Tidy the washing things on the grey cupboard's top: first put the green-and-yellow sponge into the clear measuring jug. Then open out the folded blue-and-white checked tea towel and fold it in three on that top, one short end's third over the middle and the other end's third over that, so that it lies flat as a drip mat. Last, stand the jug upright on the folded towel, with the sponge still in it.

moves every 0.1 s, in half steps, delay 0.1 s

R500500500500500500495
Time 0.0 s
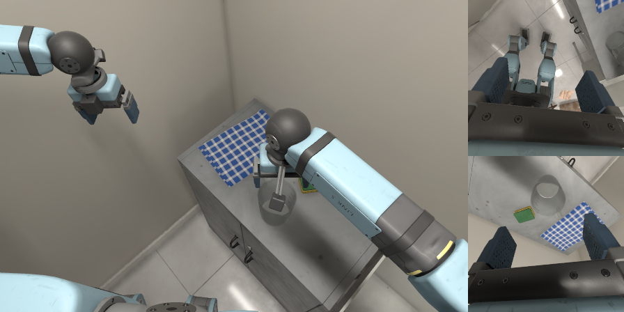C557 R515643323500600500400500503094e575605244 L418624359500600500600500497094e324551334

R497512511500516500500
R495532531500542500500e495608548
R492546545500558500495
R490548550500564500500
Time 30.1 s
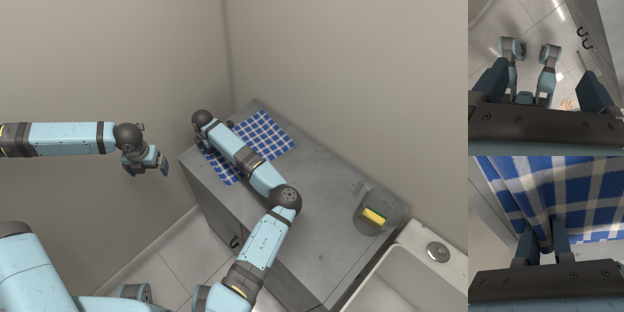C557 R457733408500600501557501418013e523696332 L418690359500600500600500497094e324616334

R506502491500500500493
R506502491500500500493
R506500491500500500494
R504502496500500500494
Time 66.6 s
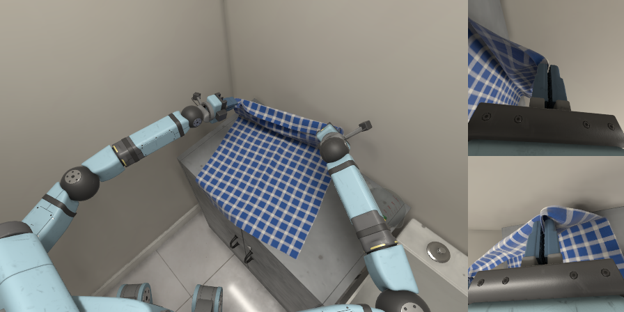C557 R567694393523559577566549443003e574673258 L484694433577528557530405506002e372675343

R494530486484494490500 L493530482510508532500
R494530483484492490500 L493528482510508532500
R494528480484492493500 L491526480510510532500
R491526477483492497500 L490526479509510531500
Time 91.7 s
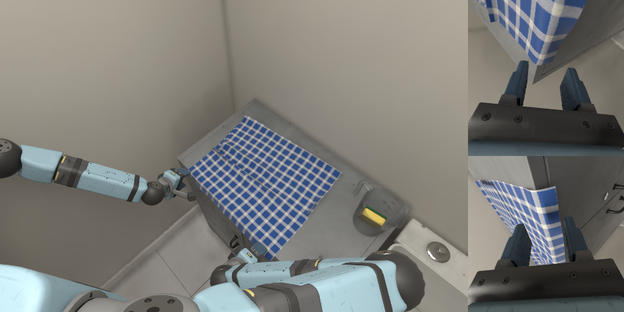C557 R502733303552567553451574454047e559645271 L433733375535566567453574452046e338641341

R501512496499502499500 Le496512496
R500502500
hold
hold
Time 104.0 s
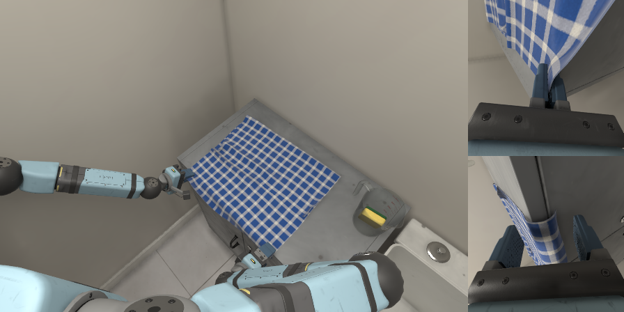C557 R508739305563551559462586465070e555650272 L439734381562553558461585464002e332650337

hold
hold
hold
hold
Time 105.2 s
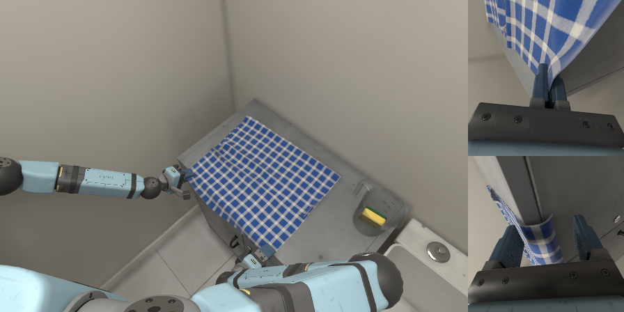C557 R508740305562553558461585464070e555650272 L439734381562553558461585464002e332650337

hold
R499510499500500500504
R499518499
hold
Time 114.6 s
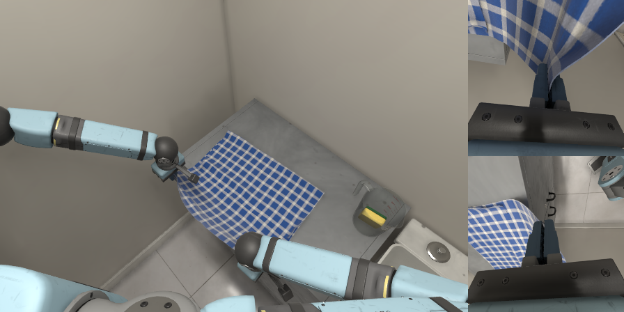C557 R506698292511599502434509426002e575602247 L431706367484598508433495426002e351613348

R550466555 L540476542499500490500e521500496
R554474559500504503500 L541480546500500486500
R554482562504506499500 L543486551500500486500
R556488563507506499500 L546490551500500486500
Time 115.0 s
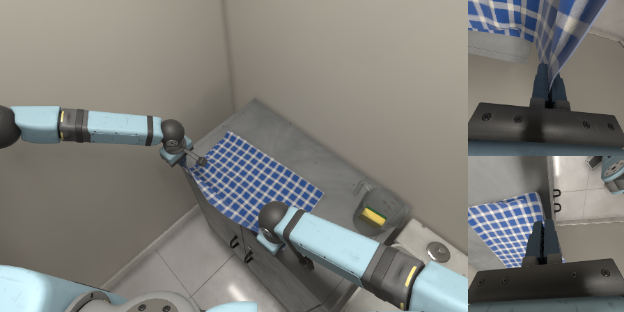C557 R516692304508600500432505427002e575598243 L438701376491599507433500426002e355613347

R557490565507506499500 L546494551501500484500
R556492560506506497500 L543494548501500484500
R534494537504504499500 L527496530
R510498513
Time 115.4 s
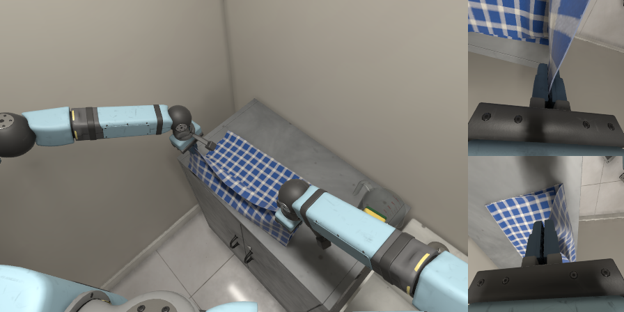C557 R528690317509599504429510430002e575597243 L448700387502600507433506426002e361618345

hold
hold
hold
hold
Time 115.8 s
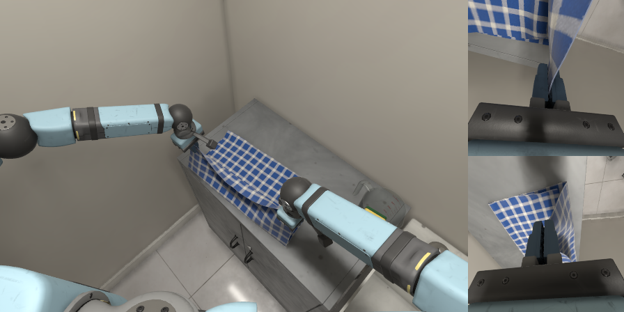C557 R528690317509599505429510431002e575597243 L448700387502600507433507426002e362618344

hold
R501502499
hold
R500500500
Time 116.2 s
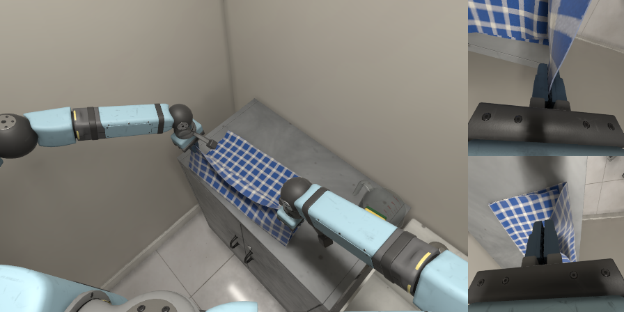C557 R528690317509599505429510431002e575597243 L448700387502600507433507426002e362618344

hold
hold
hold
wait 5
R500498500e500506497 Le500498503
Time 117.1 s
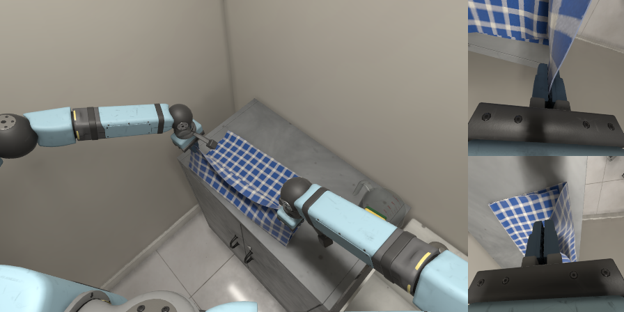C557 R528690317509599505429510431002e575597243 L448700387502600507433507426002e362618344

Re500510494
hold
Re500512492 Le496504504
Re500518489 L500498500e494508506
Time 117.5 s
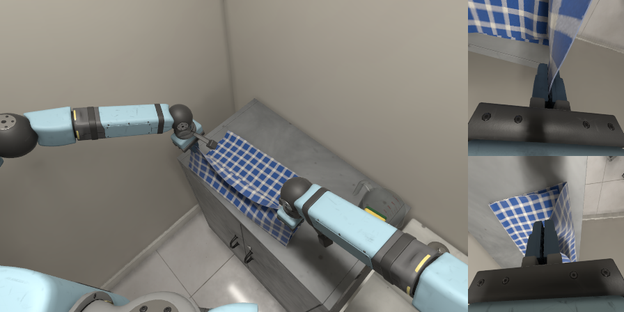C557 R528690317509599505429510431002e575599242 L448700387502600507433507426002e362618345

Re500520489 Le494510506
Re500518489 Le494508506
Re500522489 Le494510506
Re500524486 Le493512504
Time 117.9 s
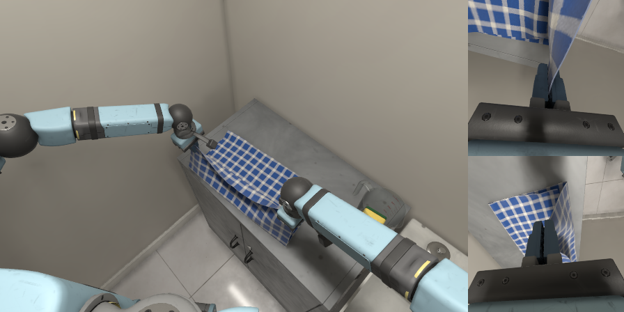C557 R528690317509599505429510431002e575603240 L448700387502600507433507426002e361620346

Re500526486 Le493514504
Re499526487 Le493514504
Re500524489 Le494512506
Re499528487 Le494514506
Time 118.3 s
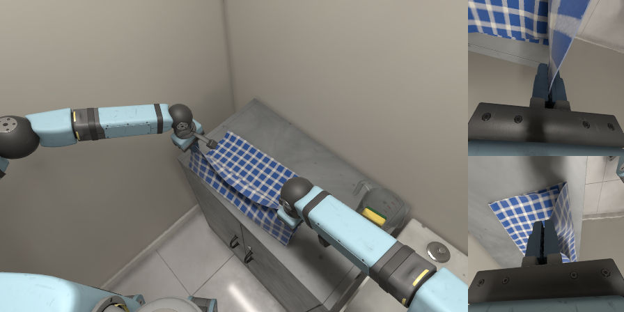C557 R528690317509599505429510431002e575608237 L448700387502600507433507426002e359623347

Re498534484 Le493516504
R500498500e499534487 Le493516504
Re500532489 Le493516504
Re499534490 Le494516503
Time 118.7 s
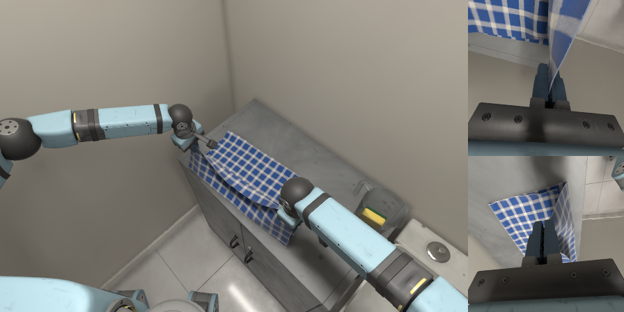C557 R528690317509599505429510431002e575617233 L448700387502600507433507426002e357627348

Re499532490 Le494514503
Re499532493 Le496516504
Re497536492 Le494516503
Re499542490 Le496518501
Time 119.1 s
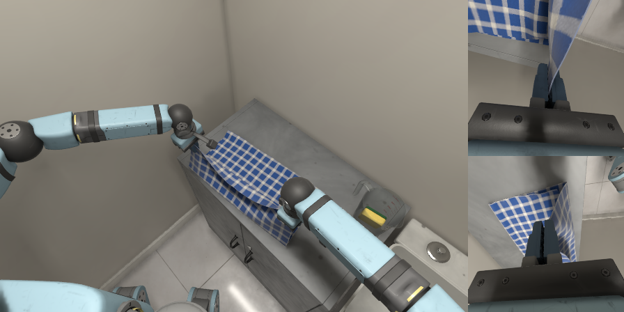C557 R528690317509599505429510431002e575622232 L448700387502600507433507426002e356630348

Re497542492 Le494520500
Re499544493 Le496522501
Re500544494 Le497520500
Re500540497 Le496520499
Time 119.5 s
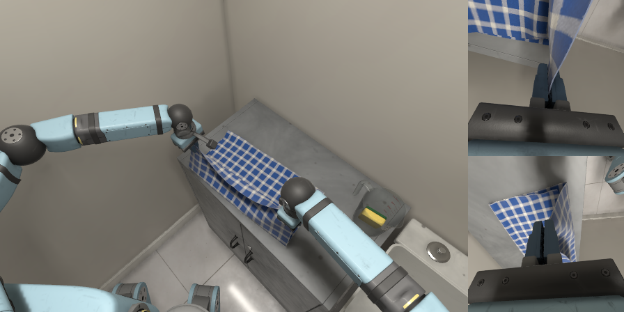C557 R528690317509599505429510431002e574634229 L448700387502600507433507426002e355635349

Re500540497 Le497518500
Re500538500 Le499516499
Re500538500 Le499516499
R500502500e500542500 Le499520499
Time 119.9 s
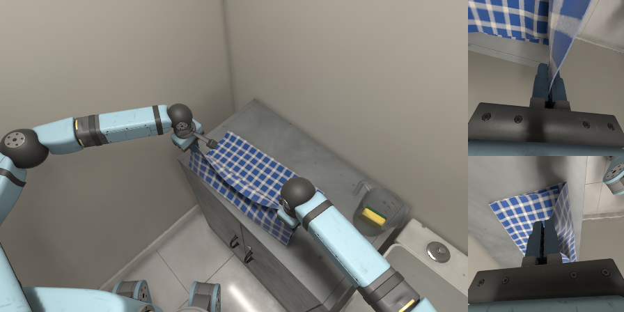C557 R528690317509599505429510431002e574642229 L448700387502600507433507426002e354639349

Re500544503 Le499520499
Re500544503 Le499520499
Re501536504 Le499516499
Re501530504 Le500514497
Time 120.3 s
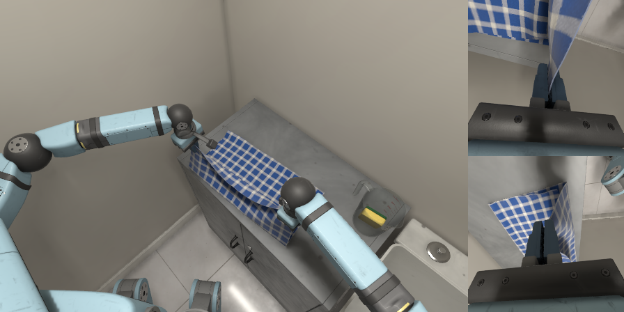C557 R528690317509599505429510431002e574650229 L448700387502600507433507426002e354642348

R500502500e501524504 L500502500e500512497
Re501524504 Le501512499
Re501518504 Le500508500
Re500516503 Le500508500
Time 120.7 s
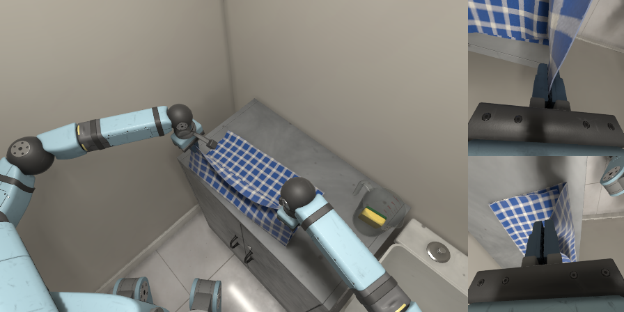C557 R528690317509599505429510431002e574657230 L448700387502600507433507426002e354645348

R500502500e500512503 Le501508499
Re500510503
hold
hold
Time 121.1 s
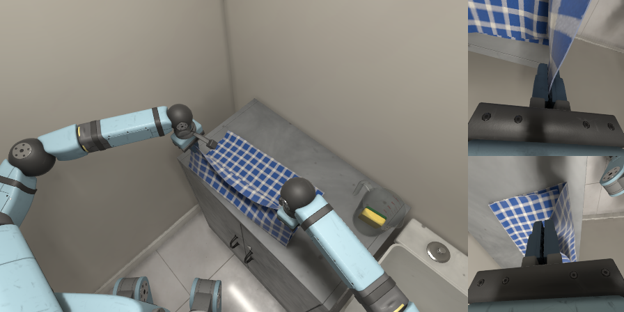C557 R528690317509599505429510431002e574659230 L448700387502600507433507426002e354646348

hold
hold
hold
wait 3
R516510515500504497500 L510508515501500499500
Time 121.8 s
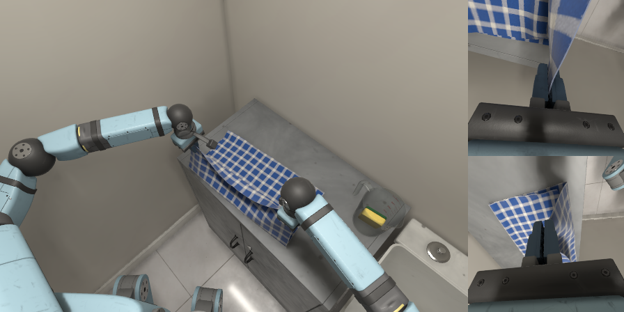C557 R528690317509599505429510431002e574659230 L448700387502600507433507426002e354646348

R533518532500508494500 L521514530501500496500
R538522541500510494500 L527518535
R537522539501510493500 L526518537501500496500
R537520537501510493500 L524516535
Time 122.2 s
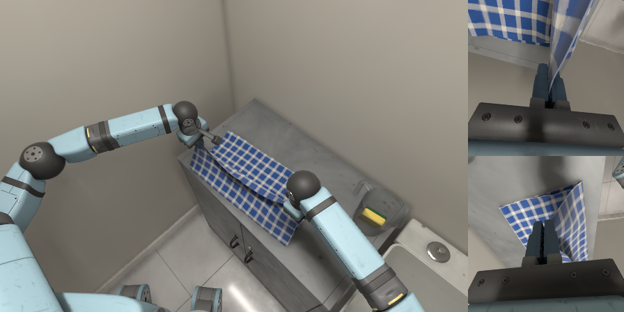C557 R535694324513599504425512435002e575659233 L453703393504600508433508426002e359649347

R537520537501510493500 L523514534501500496500
R538522538500510494500 L524514535503500494500
R536520535500508494500 L523516534
R520510522501504496500 L516510521
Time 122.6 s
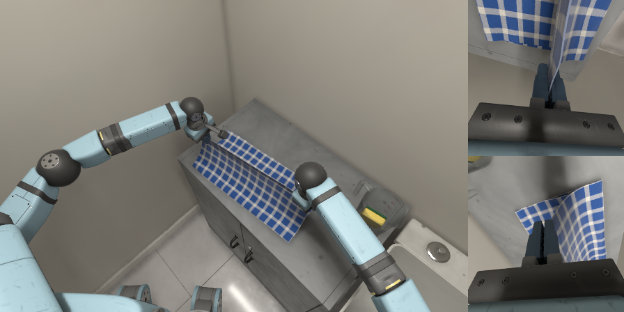C557 R543699332518598503421516441002e575660239 L458706401508599508434511426002e368655344

R506502506 L504502507501500499500
hold
hold
hold
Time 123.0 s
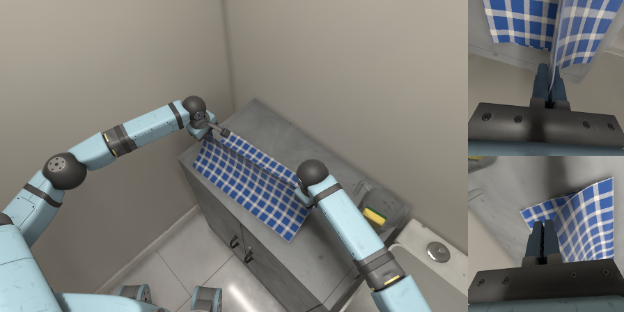C557 R544699334519598503421518441002e575661241 L459707402508599509434512426002e372657343

hold
L500500500
hold
hold
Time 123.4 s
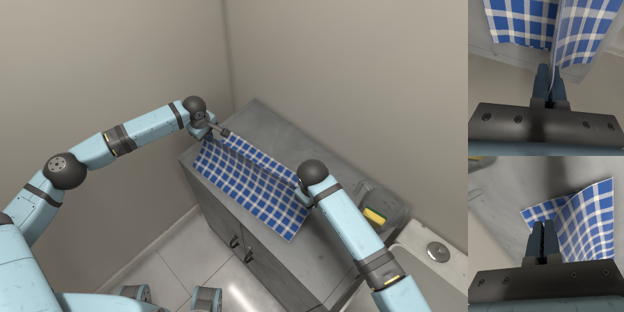C557 R545699334519598503421518441002e575661241 L459707402508599509434512426002e372657342

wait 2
R514528514501506496500 L510522513507500493500
R527556530501512493500 L521544524517500486500
R530568535501514493500 L526554528520500483500e499522504
R527566532503514491500 L524552527518500484500
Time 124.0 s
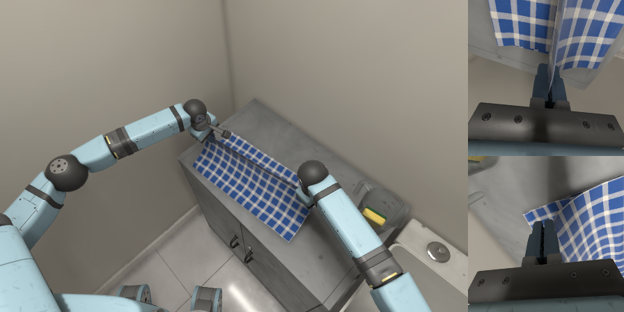C557 R547705337522598503419520445002e575662243 L461711405513598515435520427002e372660343

R523558528504512490500 L520544520517500486500
R519556524504508493500 L517540517515500487500
R516554521503508494500 L514540517513500487500
R516552518503508494500 L514538514511500489500
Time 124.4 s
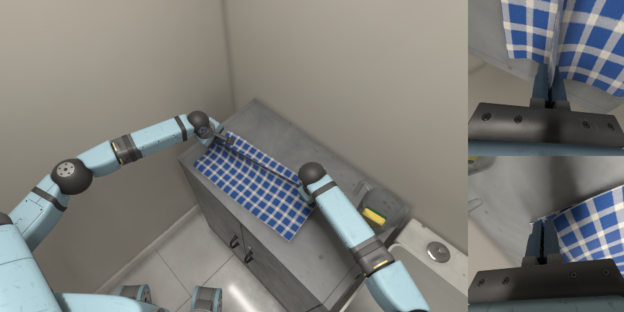C557 R553720344528596503416526453002e575665250 L466723410524593527438537431002e372667342

R514548517504506493500 L513536513513500490500
R513544515504506493500 L510532510511500491500
R507528510 L506520506506500494500
R503510503 L503506503503500497500
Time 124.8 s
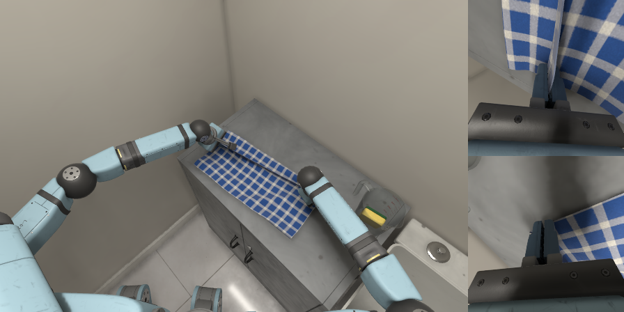C557 R556730348532595504415531458002e575668254 L469730412531589534441546434002e373671342

L500500500
hold
hold
R506498503500500497512 L504496504503500497514
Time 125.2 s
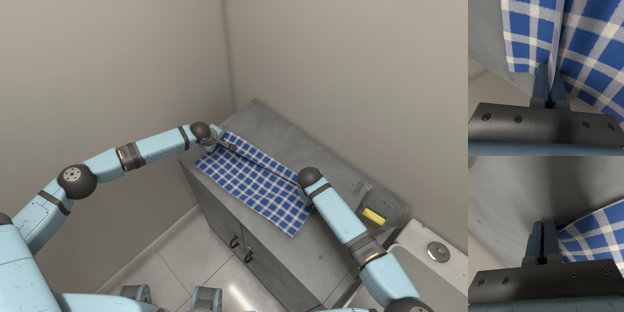C557 R556730348532595504415531458002e575667254 L469730412531588535441547434002e372671342

R510496504501500496522 L509490508507500493528
R511496506501502496500 L510488513508500491500
R511496506501500496500 L511490514508500491500
R510496507501500496500 L516492515513500490500
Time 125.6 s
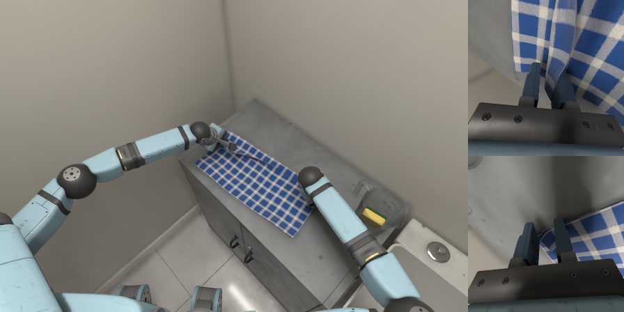C557 R558730349534594505415533459024e575668254 L470729414535585539443552436029e372671342

R507496507501500496500 L519494518517500486500
R506496508503500494500 L520496520520500483500
R506494508 L519496521520500483500e499502499
R506488506501500499503 L517496523520500483500e504500499
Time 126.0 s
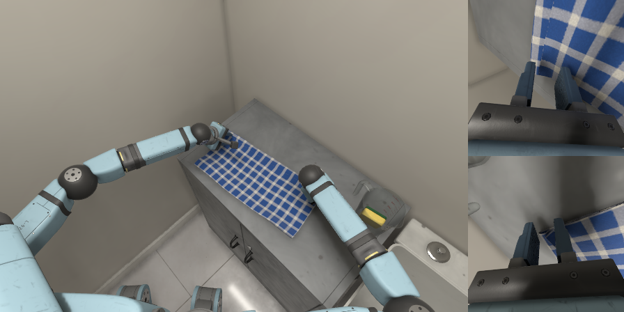C557 R559729350538592506417537459024e575668254 L474727418543576548449564443030e372672342

R504478501500500500508 L517492520520500483500
R501460499 L511480511511500489500
R499444496499500504509 L503464503
R497430494496500510500 L493440493494500506500
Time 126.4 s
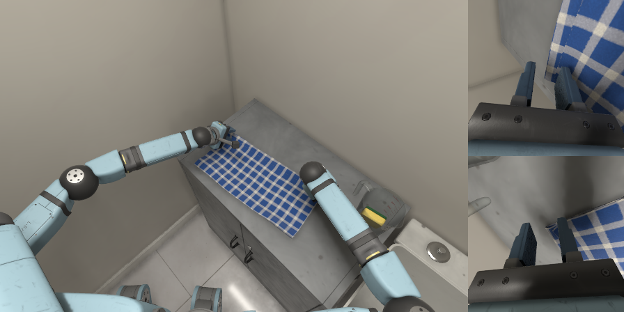C557 R560723351538592507417537459032e575667254 L478725422551565557457576452030e373672342

R500420494493500516506 L484422482487500513500
R501418496492500517500 L474418472480500517500
R503428497492500517500 L470426465478500520500e477436509
R503458500494500511500 L480454478485500513500
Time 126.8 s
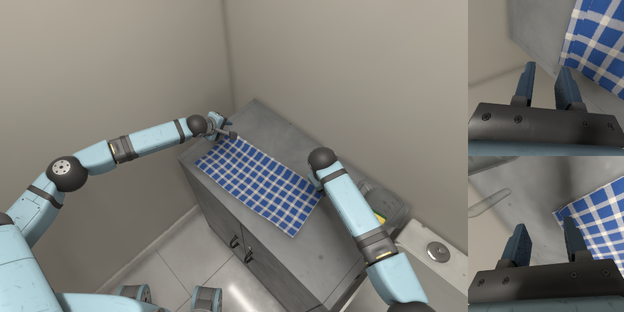C557 R560707350528596502413527458046e575665253 L474710418545573551452568445030e368662344

R501486501 L494484492
hold
hold
R517502508499500507500 L477484478489500511503
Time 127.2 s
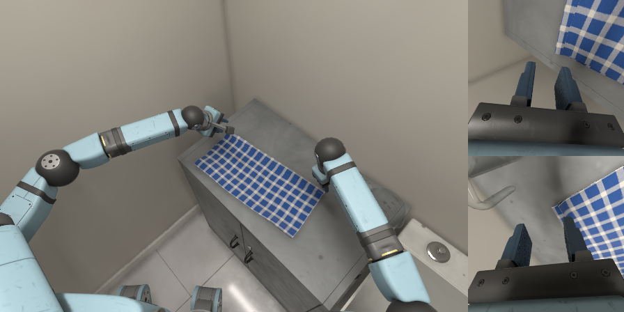C557 R560701350523597500412521457046e575665253 L472704416541579546448562441030e366656345

R535502518499500513503e500496508 L457464455476500521505
R541502521500502514500e501496510 L450456448473500524500
R540502522502502516500e500498511 L450458445473500524500
R540502522502500516500 L449458447472500526500
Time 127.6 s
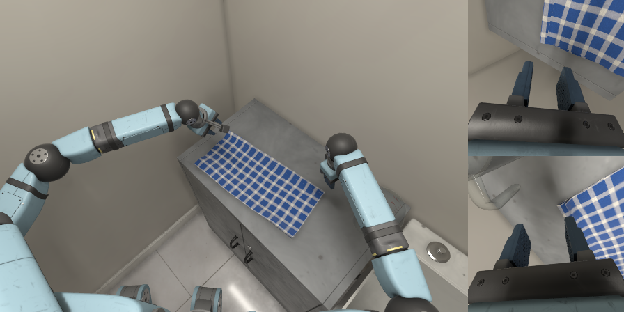C557 R566701353516599499411514457049e575665255 L465698408531588535441547434035e361649346

R541502521500500514500 L447456448470500524505
R541502521500502514500 L449456447470500524500
R538500521500502514500 L452458449473502524500
R523500514 L470474471482500516500
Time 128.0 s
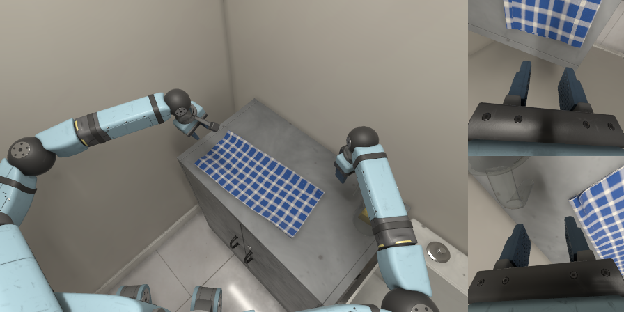C557 R576702358503600499409502458049e574666260 L452687395512598513435518426040e355640346

R507500504501500501500 L490492490
L500500497499500501500
Le503490497
hold
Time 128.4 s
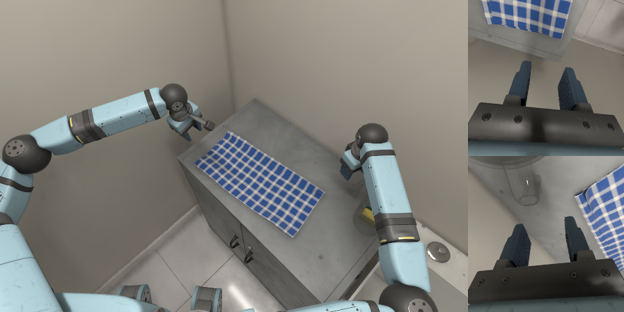C557 R578702360500600500409500458049e574666260 L449685392507599508434511426040e355640346

hold
R516524493500510500500
R528544486500518500500
R530542476500516500500 L500500500
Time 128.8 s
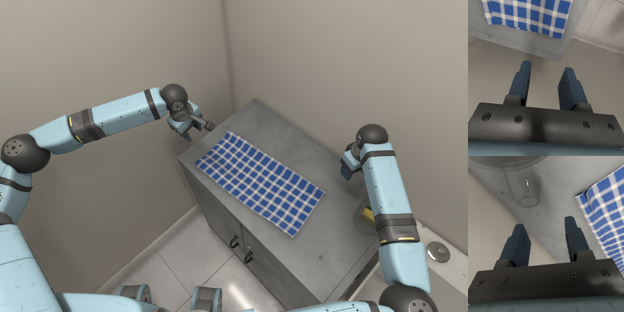C557 R579704359501600500408501461049e574666259 L449685392507599508434511426040e356639346

R524530470500512500500
R517520466
R512512465
R507506479
